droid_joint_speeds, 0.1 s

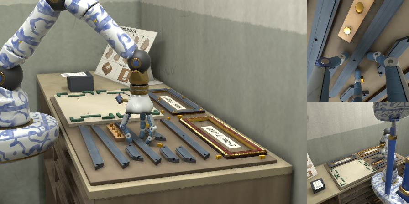R joints 31 32 0 102 0 45 -34, 458 -244 32, 0 0 -100, 100 4 0, 51, tips 0 -34 148, 29 17 147, -29 17 147. Torso joints 518. Base. Camera 27 -1766 554, 29 92 -25, 95 -30 0

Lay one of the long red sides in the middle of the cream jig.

[0.00, 0.00, 0.00, 0.00, 0.00, 0.00, 0.00, 0.69, 0.000, 0.015, 0.008, -0.014, -0.007, 0.004, 0.014, -0.007, 0.004, 0.000, 0.000, 0.000, 0.00]
